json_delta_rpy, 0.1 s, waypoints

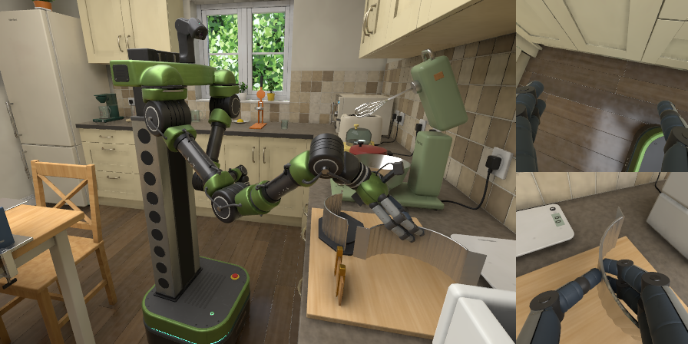R 819 -431 1013, 74 -33 -59, -31 -94 14, 0, tips 0 -8 144, 12 7 146, -12 5 146. L 217 376 599, 47 36 -81, 32 -92 -23, 126, tips 0 75 145, 12 -74 147, -12 -74 147. Base. Camera 676 -995 1307, -31 89 -33, 94 33 1

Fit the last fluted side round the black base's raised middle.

{"right": {"position": {"x": 10.7, "y": 34.4, "z": 14.3}, "rotation": {"roll": 0.0, "pitch": 0.0, "yaw": -16.3}, "thumb": {"thumb_x": 0.0, "thumb_y": 26.1, "thumb_z": -15.2}, "index": {"index_x": 0.0, "index_y": -20.5, "index_z": -11.8}, "middle": {"middle_x": 0.0, "middle_y": -23.8, "middle_z": -13.8}}, "left": {"position": {"x": -0.1, "y": 0.2, "z": -0.2}, "rotation": {"roll": -0.1, "pitch": -0.1, "yaw": 0.0}}, "base": {"forward": 0.2, "left": -0.6, "turn_left": 0.0}}
